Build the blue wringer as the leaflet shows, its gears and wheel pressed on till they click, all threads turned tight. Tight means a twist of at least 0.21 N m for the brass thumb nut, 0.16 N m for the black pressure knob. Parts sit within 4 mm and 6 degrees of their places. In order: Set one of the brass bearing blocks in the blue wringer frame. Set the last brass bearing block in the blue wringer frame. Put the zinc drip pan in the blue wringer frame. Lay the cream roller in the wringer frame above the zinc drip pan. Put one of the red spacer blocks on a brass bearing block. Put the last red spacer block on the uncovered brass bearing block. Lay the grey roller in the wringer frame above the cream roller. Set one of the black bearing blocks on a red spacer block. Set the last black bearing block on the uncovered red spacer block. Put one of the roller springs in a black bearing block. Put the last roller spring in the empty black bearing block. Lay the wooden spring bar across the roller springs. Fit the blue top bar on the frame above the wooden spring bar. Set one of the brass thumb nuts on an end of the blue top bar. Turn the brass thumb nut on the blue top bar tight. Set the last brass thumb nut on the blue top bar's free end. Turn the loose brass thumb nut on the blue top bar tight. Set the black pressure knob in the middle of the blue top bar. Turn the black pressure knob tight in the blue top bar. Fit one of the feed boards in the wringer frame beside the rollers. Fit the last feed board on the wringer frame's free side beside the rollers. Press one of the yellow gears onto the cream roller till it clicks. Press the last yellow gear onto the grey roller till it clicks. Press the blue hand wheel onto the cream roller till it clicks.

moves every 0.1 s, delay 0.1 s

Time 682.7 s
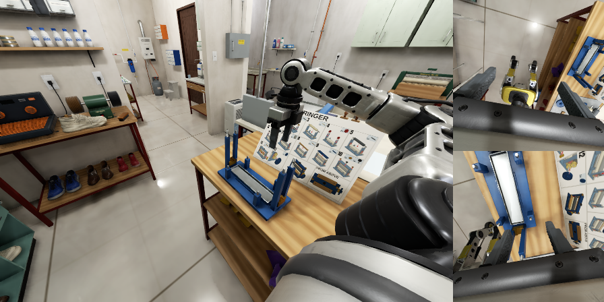C534 R544569357500600500579500561060e594534313 L435493293500600500577500564110e435473230 E460534

R551513476499499500500e527516456
R550514476e524506453
R551513476e523494448
R550512476e518484449
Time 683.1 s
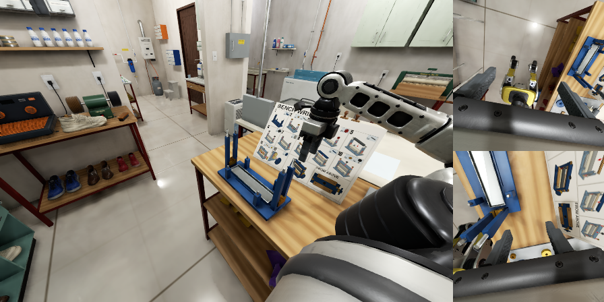C534 R566575347499600500578501562060e606540293 L436493293500600500577500564110e435473230 E460534

R550512477500499499500e513485449
R550512477
R551513476
R551513476500500500500
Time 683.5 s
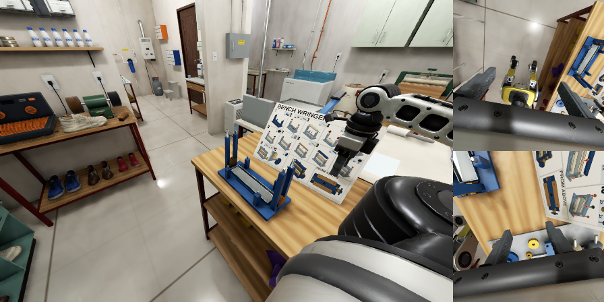C534 R587581336500600500578500563060e612535272 L436494293500600500577500564110e435473230 E460534

R551513476e499505465
R550513476500499500500e498507468
R550513477e497505473
R550513477e497503478
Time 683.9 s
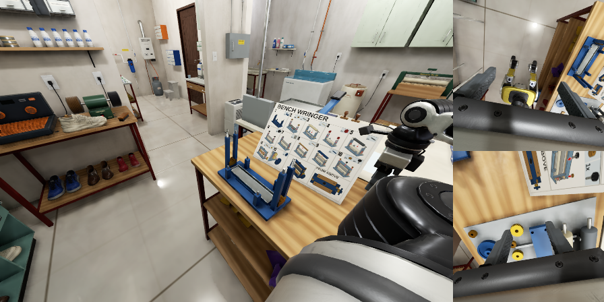C534 R609586326500600500577500563060e612537256 L435493293500600500577500564110e435473230 E460534

R549512477e497503482 Le500500500
R539510481
R528507486500499500500
R523506490e499475497
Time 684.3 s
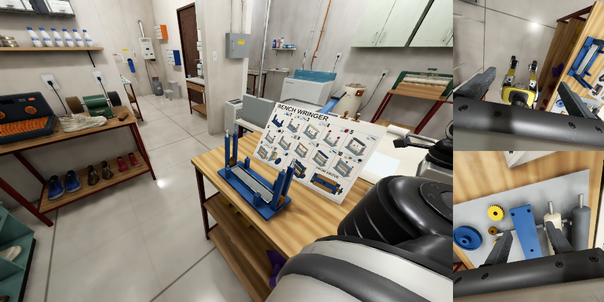C534 R627591317500600500577500564060e610538248 L435493293500600500577500564110e435473230 E460534

R523506490e499455502
R530507486e498465502
R541510481e499491501
R548512478
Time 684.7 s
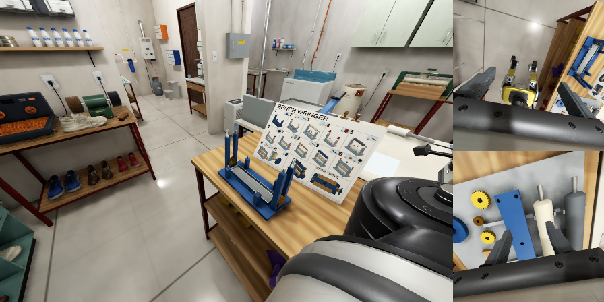C534 R639594312499600500577501564060e610526248 L435493293500600500577500564110e435473230 E460534

R547512478500499500500
R538510482
R527507487
R515504493500500499500
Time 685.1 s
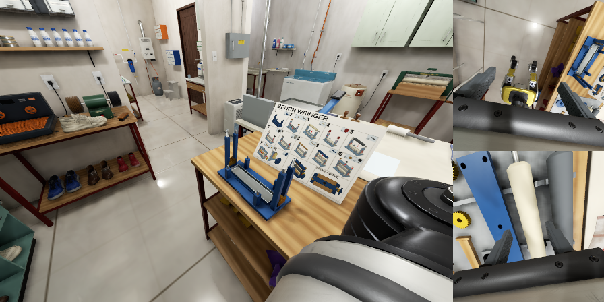C534 R657598303499600500576501565060e611530250 L435493293500600500577500564110e435473230 E460534

hold
R501500500
hold
R500500500
R499504500
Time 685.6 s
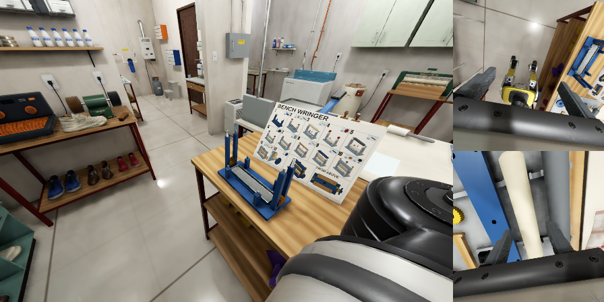C534 R660599302500600500576500565060e611531251 L435493293500600500577500564110e435473230 E460534

R497511499
R497516499
R498518500
R499518500
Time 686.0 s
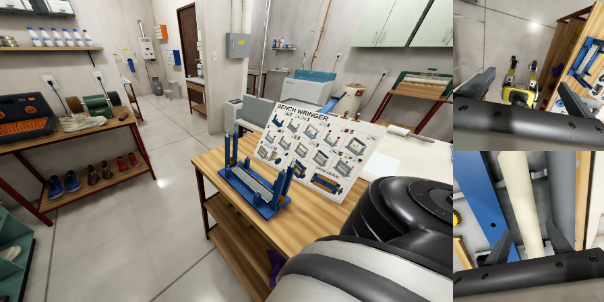C534 R659604302500600500576500565060e611533250 L435493293500600500577500564110e435473230 E460534

R499518500
R500516500
R500514501
R500512500
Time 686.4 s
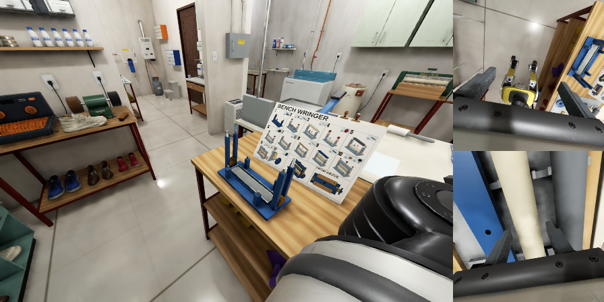C534 R659611302500600500576500565060e611537251 L436493293500600500577500564110e435473230 E460534

R500510500
R500506499
hold
R500500500
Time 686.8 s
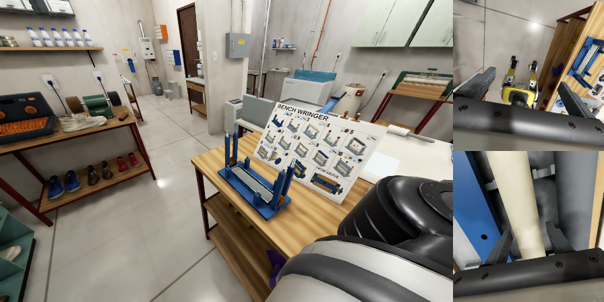C534 R659614302500600500576500565060e611539252 L436493293500600500577500564110e435473230 E460534

hold
R500500500500501500492
hold
R500500500500500500492
hold
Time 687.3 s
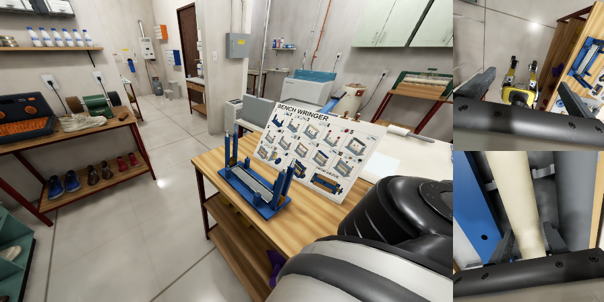C534 R659614302500600500577500564052e611539252 L435493293500600500577500564110e435473230 E460534

R500500500500500500492
hold
hold
R500495500
R500488500
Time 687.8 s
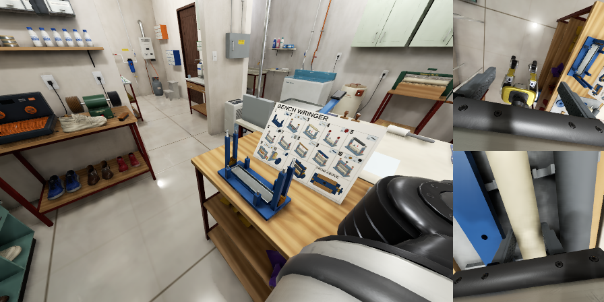C534 R659614302500600500577500564043e611539252 L435493293500600500577500564110e435473230 E460534

R500474500
R500461500
R492455504
R480458511
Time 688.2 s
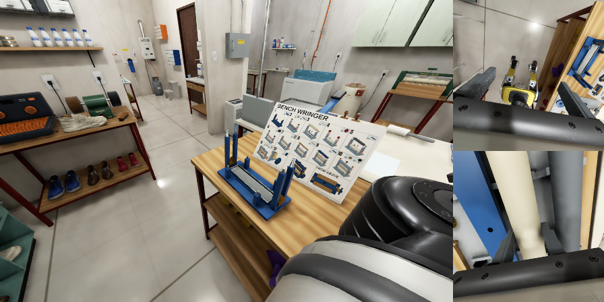C534 R659605302500600500577500564043e611534250 L436493293500600500577500564110e435473230 E460534

R467468519
R458480524
R454487526500500500500
R453489526
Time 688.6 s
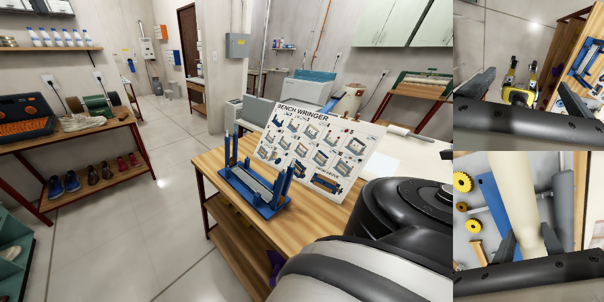C534 R646592309500600500577500564043e610526248 L436493293500600500577500564110e435473230 E460534

R453488526
R453488527500501501500
R453488527
R453489527
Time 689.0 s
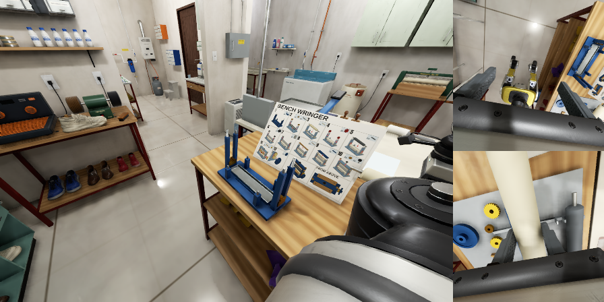C534 R627588320500600500577500563043e610522251 L436493293500600500577500564110e435473230 E460534

R453488526
R453488526501500500500
R453488527
R453488527500501500500
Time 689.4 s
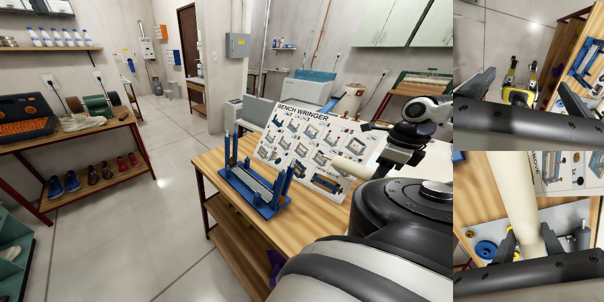C534 R607584332500600500578500563043e610519260 L436493293500600500577500564110e435473230 E460534

R453488526
R453488526
R453488526
R453488527e493511541
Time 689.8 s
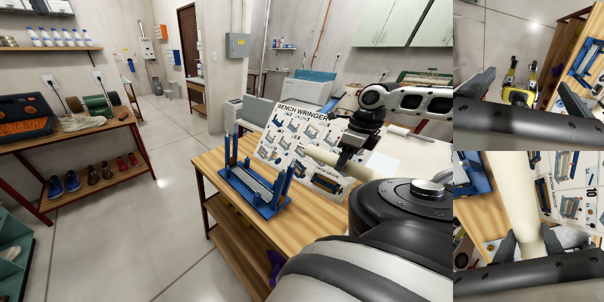C534 R587579343500600500578500562043e609518275 L436493293500600500577500564110e435473230 E460534

R454488527
R454488527
R453489526500501500500
R453488526
